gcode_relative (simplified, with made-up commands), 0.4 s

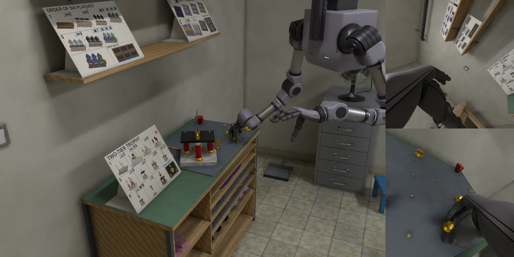R 286 -507 25, 0 0 -100, 9 -100 0, 26, tips 15 26 125, 22 66 126, 5 67 126, -11 40 66, -27 38 59. L 420 286 427, 76 4 -65, -65 20 -73, 96, tips 15 12 123, 26 -105 124, 5 -106 125, -16 -106 122, -40 -102 103. Base. Camera 1111 1415 975, -25 -89 -38, -96 29 -4

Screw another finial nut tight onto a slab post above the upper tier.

T1 G91 G1 X0.1 Y-0.1 Z5.7 A0.0 B0.0 C0.0 S6.9
T1 M100 (thumb) 0.3 6.3 -1.6
T1 M100 (index) -0.1 -4.7 -1.5
T1 M100 (middle) 0.0 -4.1 -1.6
